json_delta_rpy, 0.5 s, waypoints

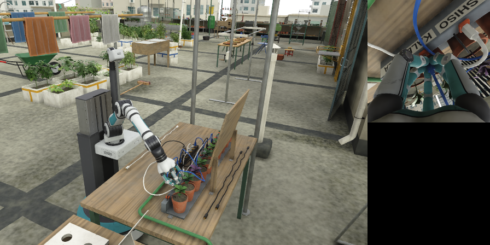R 740 -335 95, 51 9 -86, 86 0 51, 9, tips 0 -12 140, 11 -2 144, 9 9 142, -9 9 142, -11 -1 144. Base. Camera 1269 -1428 983, -38 83 -40, 91 42 3

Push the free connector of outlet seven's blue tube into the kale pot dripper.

{"arm": {"position": {"x": 0.9, "y": 1.2, "z": -14.1}, "rotation": {"roll": 0.0, "pitch": -0.1, "yaw": -0.1}, "grip": 0.17, "thumb": {"thumb_x": 0.0, "thumb_y": 25.0, "thumb_z": -21.0}, "index": {"index_x": -43.2, "index_y": 12.6, "index_z": -48.1}, "middle": {"middle_x": -24.9, "middle_y": -30.8, "middle_z": -40.2}, "ring": {"ring_x": 24.7, "ring_y": -30.5, "ring_z": -39.1}, "little": {"little_x": 43.9, "little_y": 9.7, "little_z": -47.8}}, "base": {"forward": 0.1, "left": 0.0, "turn_left": 0.0}}
